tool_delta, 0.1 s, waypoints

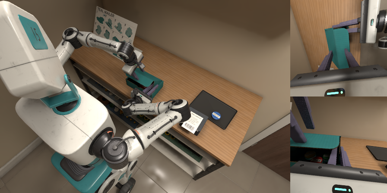R 45 812 630, 60 20 78, 78 5 -62, 13. L -51 737 663, 19 94 28, -54 34 -77, 50. Base. Camera 1701, -2 83 56, 100 2 0

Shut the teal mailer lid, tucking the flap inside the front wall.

R499500500500499500500 L500502503500500498500 B500500500
